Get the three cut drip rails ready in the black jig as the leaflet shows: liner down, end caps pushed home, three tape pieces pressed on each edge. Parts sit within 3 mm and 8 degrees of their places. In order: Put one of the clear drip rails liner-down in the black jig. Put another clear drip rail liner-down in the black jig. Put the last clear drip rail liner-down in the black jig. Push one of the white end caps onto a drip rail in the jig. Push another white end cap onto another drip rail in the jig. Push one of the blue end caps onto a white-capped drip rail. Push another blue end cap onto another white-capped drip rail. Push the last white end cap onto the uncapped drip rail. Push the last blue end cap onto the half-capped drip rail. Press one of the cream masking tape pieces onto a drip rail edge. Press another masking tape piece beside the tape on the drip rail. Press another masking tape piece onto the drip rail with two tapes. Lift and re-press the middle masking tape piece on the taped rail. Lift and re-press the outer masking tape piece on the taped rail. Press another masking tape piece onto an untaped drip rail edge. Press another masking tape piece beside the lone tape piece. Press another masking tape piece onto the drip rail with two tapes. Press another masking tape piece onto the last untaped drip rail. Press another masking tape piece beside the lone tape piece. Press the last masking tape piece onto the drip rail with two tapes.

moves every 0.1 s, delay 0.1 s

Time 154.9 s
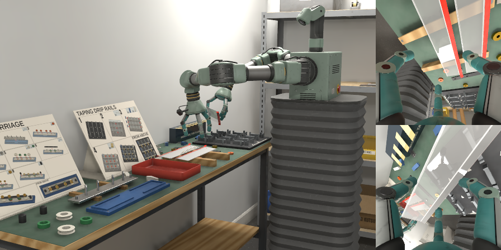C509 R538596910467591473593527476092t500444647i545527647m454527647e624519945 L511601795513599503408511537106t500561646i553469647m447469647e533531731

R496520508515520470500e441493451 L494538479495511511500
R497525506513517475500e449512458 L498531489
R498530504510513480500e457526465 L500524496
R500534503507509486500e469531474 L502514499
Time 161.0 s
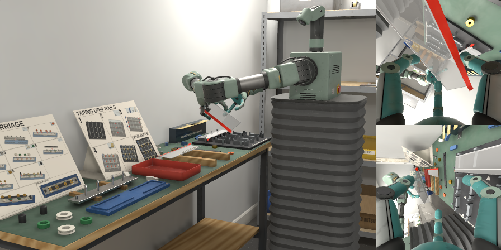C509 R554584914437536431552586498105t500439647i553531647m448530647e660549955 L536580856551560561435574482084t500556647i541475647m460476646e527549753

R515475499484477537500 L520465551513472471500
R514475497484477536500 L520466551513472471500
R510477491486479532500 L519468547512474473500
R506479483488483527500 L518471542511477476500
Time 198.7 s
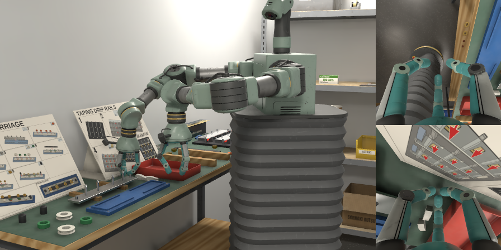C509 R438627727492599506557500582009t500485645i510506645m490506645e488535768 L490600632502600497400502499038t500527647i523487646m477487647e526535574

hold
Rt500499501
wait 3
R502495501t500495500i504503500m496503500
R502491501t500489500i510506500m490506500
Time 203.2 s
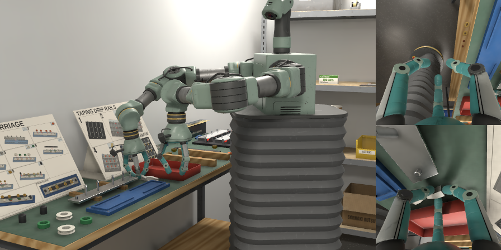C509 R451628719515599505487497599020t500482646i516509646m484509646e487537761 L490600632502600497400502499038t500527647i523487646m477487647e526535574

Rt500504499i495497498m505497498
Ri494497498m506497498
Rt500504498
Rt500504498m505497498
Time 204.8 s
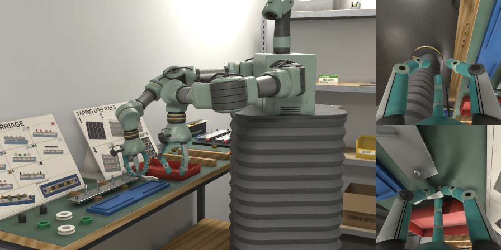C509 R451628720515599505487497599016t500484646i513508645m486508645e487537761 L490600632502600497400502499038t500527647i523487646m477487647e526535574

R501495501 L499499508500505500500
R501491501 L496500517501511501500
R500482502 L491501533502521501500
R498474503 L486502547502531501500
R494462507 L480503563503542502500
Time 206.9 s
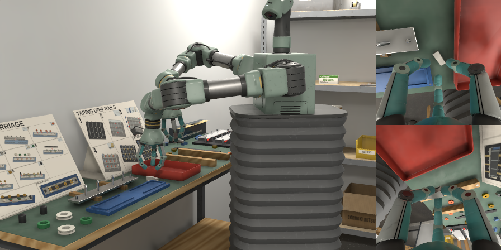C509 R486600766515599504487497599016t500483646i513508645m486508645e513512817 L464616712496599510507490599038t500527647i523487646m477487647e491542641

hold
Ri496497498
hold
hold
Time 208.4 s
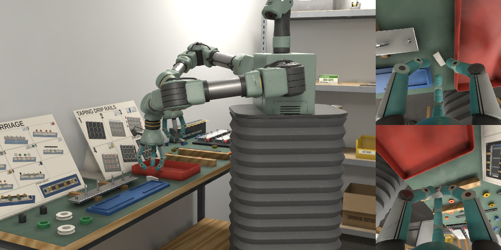C509 R487600766515599505487497599016t500483646i513507645m486508645e513512817 L464617711496599511507490599038t500527647i523487646m477487647e491542641

Rt500506497i497497498m505495497 L501521499
L501522499
L501519499
L501515498
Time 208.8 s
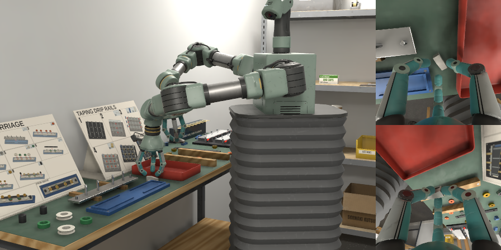C509 R487600766515599505487497599016t500484646i514507645m486508645e513512817 L464623711496599510507490599038t500527647i523487646m477487647e491546642

L501510499
hold
hold
hold
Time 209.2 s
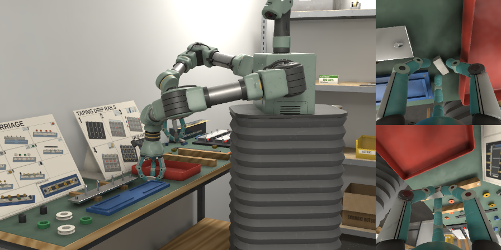C509 R487600766515599505487497599016t500484646i514507645m486508645e513512817 L464628711496599511507490599038t500527647i523487646m477487647e492549642

Lt500495500i497502501m504502500
Lt500489500i490505501m505503500
Lt500494500i491505500
Lt500494500i494503500m505503500
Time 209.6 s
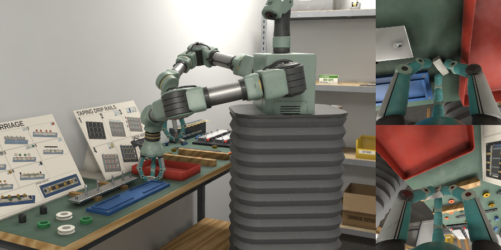C509 R487600766515599505487497599016t500484646i514507645m486508645e513512817 L464628711496599510507490599027t500520647i519489647m480489647e492549642

Lt500499499i499501499m505503499
Lt500496498i496503498m503502498
Lt500493497i492506496m506504497
Lt500491496i491507495m506504496
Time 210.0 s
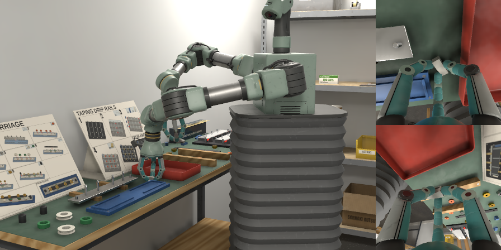C509 R487600766515599505487497599016t500484646i514507645m486508645e513512817 L464628711496599510507490599022t500519647i515490647m484490646e492549642

Li493506497
Lt500493497i494505496m505504497
Li497505498m503505498
Ri497498499
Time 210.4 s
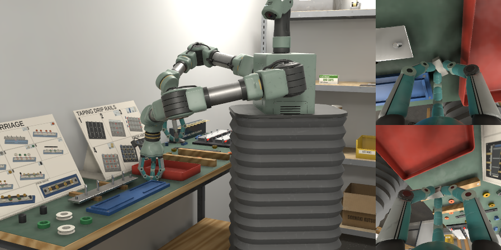C509 R487600766515599505487497599016t500484646i514507645m486508645e513512817 L464628711496599510507490599016t500519646i510491645m488490644e492549642

hold
hold
R501498500499497501500 L501496499t500492497i498506498m501504499
R502498500498494502500 L501491498
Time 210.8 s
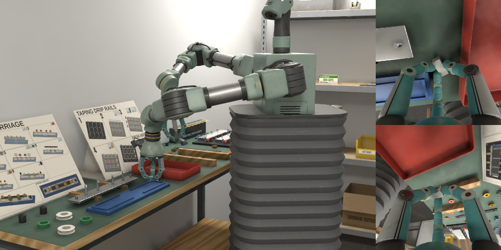C509 R487600766515599505487497599016t500484646i514508645m486508645e513512817 L464628711496599510507490599015t500519647i510491645m488491644e492549642

R502498501497491502500 L502483497
R502499501497490502500 L503474495
R501499501497490502500 L505463489
R501499501497490502500 L508455480i499507498m500505499
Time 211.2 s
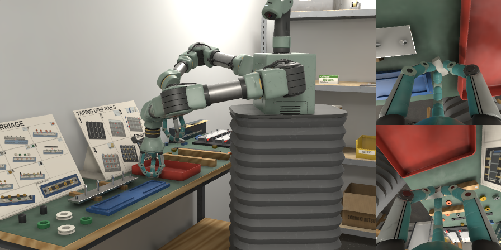C509 R487600767513599503478500598016t500484646i514508645m486508645e515512818 L464623711496599510507490599015t500519647i510491645m488491644e491546641

R501498500498493502500 L513453466500501500500
L517456452
L522465438500503501500
L525474429500503501500
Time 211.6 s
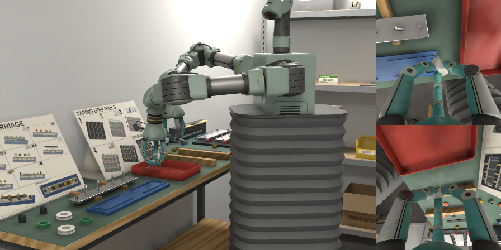C509 R487600767511599502471502596016t500484646i514508645m486508645e516513820 L468608700495599511508490599015t500519647i510492645m488491644e492536630

L528483422500504501500
L529489419499504501500
L529492418499505501500
L529493418499505501500t500491496i500506499m500504500
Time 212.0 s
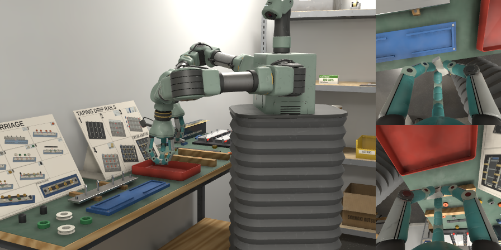C509 R487600767511599502471502596016t500484646i514508645m486508645e516513820 L476603675494599511513490599015t500519647i510492645m488491644e499530606

L529493418499505501500
L529493420499505501500
L527494427499505501500
L524495436
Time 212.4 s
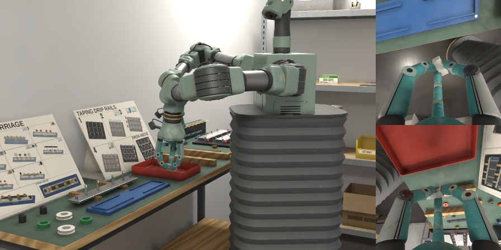C509 R487600767511599502471502596016t500484646i514508645m486508645e516513820 L484601649492599511518491598016t500519647i511492645m488491645e516528583

L518496451500503500500
L513497465500502500500
L507497481
L504498491i500507499m499505499
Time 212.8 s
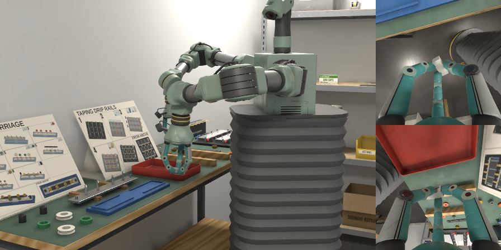C509 R487600766511599502471501596016t500484646i514508645m486508645e516513820 L490600633492599511522491597016t500519647i511492645m488491645e532527570

hold
hold
hold
hold
hold
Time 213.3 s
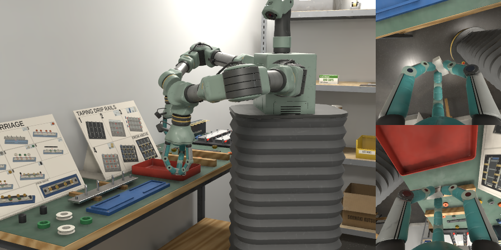C509 R487600767511599502471502596016t500484646i514508645m486508645e516513820 L490600631492599511522491597016t500519647i511492646m488491645e534527569

R502499501 L501498501
R502499502 L501498502
hold
L501499501
hold
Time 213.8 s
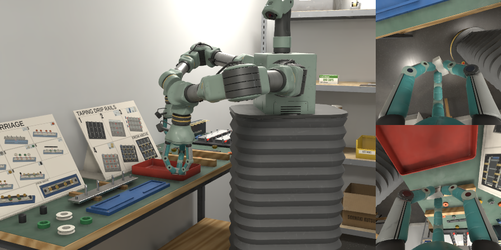C509 R487600767511599502471502596016t500484646i514508645m486508645e516513820 L490600632492599511522491597016t500519647i511492646m488491645e534527569

R501499500
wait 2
B498496499
B496489497
B493481494
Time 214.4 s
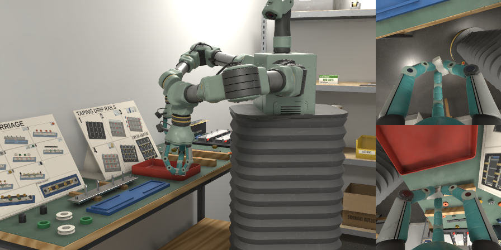C509 R487600767511599502471501596016t500484646i514508645m486508645e517513820 L490600632493599511522491597016t500519647i511492646m488491645e534527569

B490474492
B486466489
B483459487
B481453486
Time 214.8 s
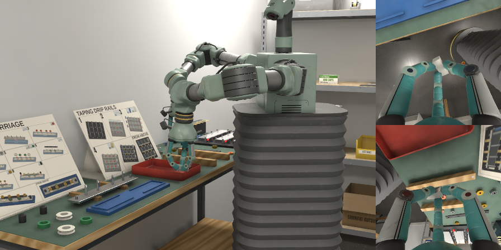C509 R494600783511599502473501596016t500484646i514508645m486508645e523513833 L493600647493599511525491597016t500519647i511492646m488491645e535527581

B479448484
B477443482
B475439481
B474436481
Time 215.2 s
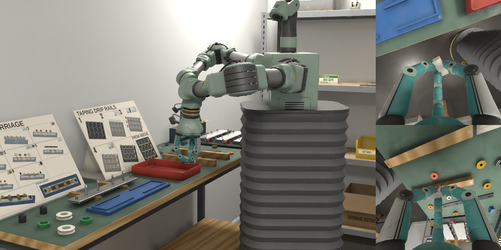C509 R506600810511599501478501598016t500484646i514508645m486508645e538513857 L499600674493599512529491595016t500519647i511492646m488491645e538527605

B473434480
B472432479
B471431478
B472432479
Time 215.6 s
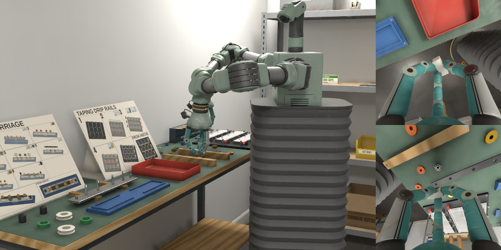C509 R524600843511599500484501599016t500484646i514508645m486508645e558513887 L509600708494599512535491593016t500519647i511492646m488491645e543527636

B473434479
B474436480
B475439481
B477444483
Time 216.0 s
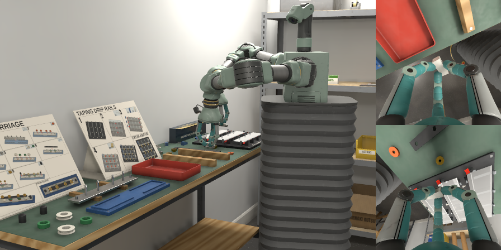C509 R544600874511599499490502599016t500484646i514508645m486508645e580513917 L521600741495599512540491591016t500519647i511492646m488491645e550527667

B479449484
B481454486
B484460488
B487467490
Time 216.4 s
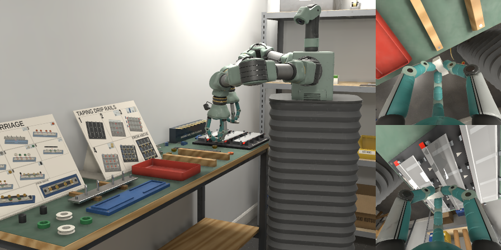C509 R560600897511599499494502600016t500484646i514508645m486508645e599513939 L531600765495599512544491589016t500519647i511492646m488491645e558527691

B490474492
B492482494
B496490497
hold
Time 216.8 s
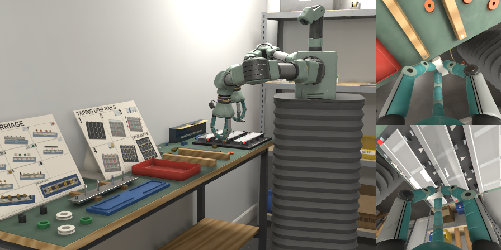C509 R568600908511599499497502600016t500484646i514508645m486508645e609513950 L536600777495599512546491588016t500519647i511492646m488491645e562527703

hold
hold
hold
hold
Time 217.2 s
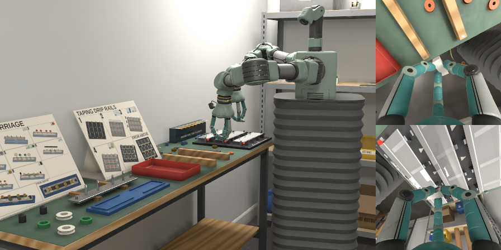C509 R567600907511599499496501600016t500484646i514508645m486508645e610513951 L536600776496599513546491588016t500519647i511492646m488491645e562527704

hold
hold
hold
hold
